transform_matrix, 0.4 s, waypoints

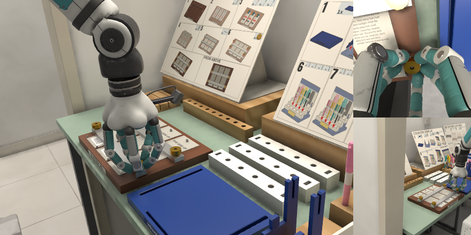R 423 -251 49, 1 -1 -100, -90 -44 0, 26, tips 0 -21 145, 18 -5 145, 14 14 145, -4 22 146, -21 -11 147. Base. Camera 205 -822 392, 45 81 -39, 85 -52 -9
matrix: 0.445 -0.896 0.008 0.423 -0.896 -0.445 -0.006 -0.251 0.009 -0.004 -1.000 0.049; gripper: 0.026; thumb: 0.000 -0.021 0.145; index: 0.018 -0.005 0.145; middle: 0.014 0.014 0.145; ring: -0.004 0.022 0.146; little: -0.021 -0.011 0.147
base: 0.000 0.000 0.000

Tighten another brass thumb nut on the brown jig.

matrix: 0.447 -0.894 0.008 0.422 -0.894 -0.447 -0.006 -0.251 0.008 -0.004 -1.000 0.056; gripper: 0.028; thumb: 0.000 -0.020 0.145; index: 0.019 -0.005 0.144; middle: 0.014 0.015 0.145; ring: -0.005 0.022 0.146; little: -0.022 -0.011 0.147
